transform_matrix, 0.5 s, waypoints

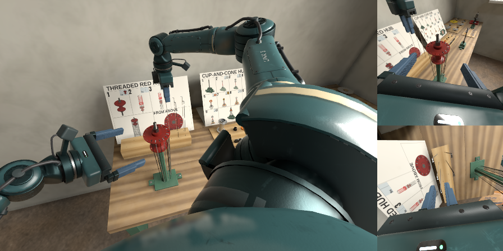R 484 -495 279, 0 -1 -100, -77 64 0, 22. L 373 -209 314, -17 -92 -34, -94 25 -21, 110. Base. Head -55 43. Camera 76 -68 658, 42 -60 -68, -82 -57 0
right matrix: -0.642 -0.766 0.000 0.484 -0.766 0.642 -0.008 -0.495 0.006 -0.005 -1.000 0.279; gripper: 0.022
left matrix: -0.279 -0.944 -0.174 0.373 -0.284 0.254 -0.924 -0.209 0.917 -0.209 -0.339 0.314; gripper: 0.110
base: 0.000 0.000 0.000
head: -0.965 0.750

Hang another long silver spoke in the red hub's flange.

right matrix: -0.642 -0.766 0.007 0.484 -0.766 0.642 -0.003 -0.495 -0.002 -0.007 -1.000 0.279; gripper: 0.000
left matrix: -0.279 -0.944 -0.174 0.373 -0.284 0.254 -0.924 -0.209 0.917 -0.208 -0.339 0.314
head: -0.964 0.750
